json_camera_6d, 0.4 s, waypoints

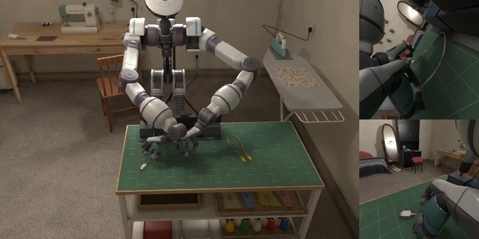R -178 220 1900, -33 91 26, -70 -42 59, 16, tips 24 33 133, 26 83 135, 9 55 93. L 40 205 1916, 0 99 11, 99 -1 12, 6, tips 24 -39 133, 27 -74 135, 9 -56 78. Base. Camera 1319, -1 -81 -58
{"right": {"position": [-0.178, 0.220, 1.900], "rotation": [-0.640, -0.012, -0.768, -0.696, -0.416, 0.586], "gripper": 0.016, "thumb": [0.024, 0.033, 0.133], "index": [0.026, 0.083, 0.135], "middle": [0.009, 0.055, 0.093]}, "left": {"position": [0.040, 0.205, 1.916], "rotation": [-0.123, -0.105, 0.987, 0.992, -0.011, 0.122], "gripper": 0.006, "thumb": [0.024, -0.039, 0.133], "index": [0.027, -0.074, 0.135], "middle": [0.009, -0.056, 0.078]}, "base": [0.000, 0.000, 0.000]}

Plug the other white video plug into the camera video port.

{"right": {"position": [-0.202, 0.263, 1.893], "rotation": [-0.566, 0.034, -0.824, -0.776, -0.360, 0.518], "gripper": 0.015, "thumb": [0.025, 0.033, 0.133], "index": [0.026, 0.083, 0.135], "middle": [0.009, 0.055, 0.093]}, "left": {"position": [0.040, 0.204, 1.916], "rotation": [-0.123, -0.105, 0.987, 0.992, -0.011, 0.122], "gripper": 0.000, "thumb": [0.025, -0.050, 0.128], "index": [0.029, -0.063, 0.129], "middle": [0.009, -0.056, 0.078]}, "base": [0.000, 0.000, 0.000]}
